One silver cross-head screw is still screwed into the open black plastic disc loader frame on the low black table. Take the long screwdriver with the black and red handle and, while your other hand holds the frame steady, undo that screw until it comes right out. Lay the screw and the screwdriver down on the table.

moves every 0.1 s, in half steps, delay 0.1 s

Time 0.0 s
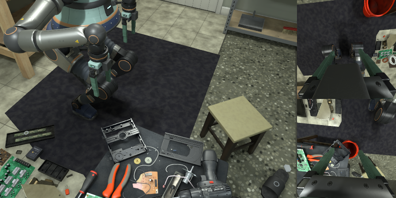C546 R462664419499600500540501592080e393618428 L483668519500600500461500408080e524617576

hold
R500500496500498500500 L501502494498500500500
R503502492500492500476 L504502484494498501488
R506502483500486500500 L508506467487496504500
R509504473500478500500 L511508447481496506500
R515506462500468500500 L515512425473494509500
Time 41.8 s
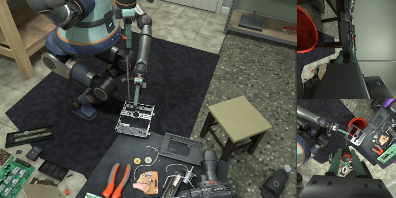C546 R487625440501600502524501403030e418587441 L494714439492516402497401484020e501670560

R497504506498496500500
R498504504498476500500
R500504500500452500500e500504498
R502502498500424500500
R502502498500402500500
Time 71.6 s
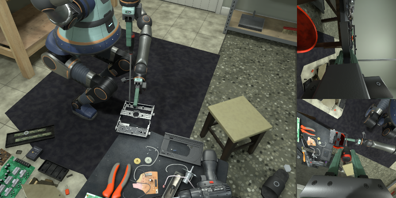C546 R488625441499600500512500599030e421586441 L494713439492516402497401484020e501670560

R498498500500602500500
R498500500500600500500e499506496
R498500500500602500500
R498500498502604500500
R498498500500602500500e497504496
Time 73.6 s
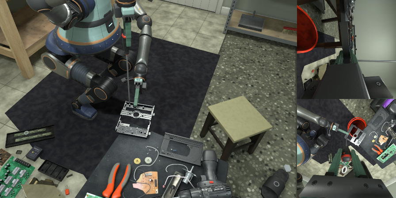C546 R487625441501600500527500404030e418586441 L494714439493516402496401484020e501670560

R500504498502430500500
R502504498500408500500
R502504498500398500500e507512493
R502504498502396500500
R502502500502396500500
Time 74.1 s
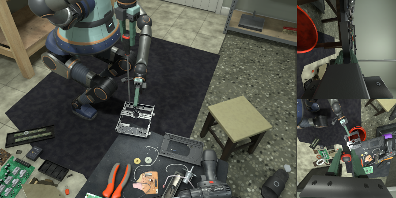C546 R487625440501600501586500448030e419589439 L494714439493516402496401484020e501670560

R502504498500396500500e509512493
R502504500500396500500
R504504500500394500500
R504504500502394500500e509510493
R502504500502396500500
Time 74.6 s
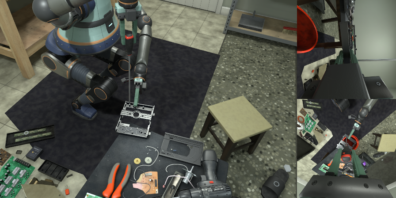C546 R488625440499600501591500541030e422593437 L494714439493516402496401484020e501670560

R502504502502396500500e500500500
R502504502502396500500
R501502504502396500500e502504498
R502504502502396500500e496498501
R500504504502396500500
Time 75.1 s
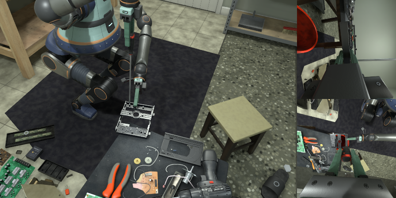C546 R488625441498600500518500598030e424593437 L494714439493516402496401484020e501670560

R500504504502396500500e498504498
R500504502502396500500e494498501
R498502502502396500500
R498504502502398500500e496504498
R498504502502396500500e492496501
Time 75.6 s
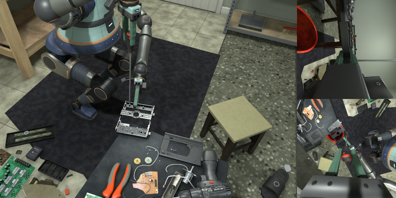C546 R488625441499600499429500571030e423593437 L494714439493516402496401484020e501670560

R498502504502396500500
R498504502502394500500e497506496
R498506500502396500500e492500499
R498504500500396500500
R498504500500398500500e497510494
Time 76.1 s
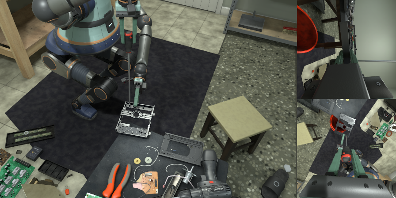C546 R487625442500600499402500482030e422593437 L494714439493516402496401484020e501670560

R496504498502396500500e492502499
R498502498500396500500
R500502500500394500500e499508496
R500504498502394500500
R498504498502404500500e499512492
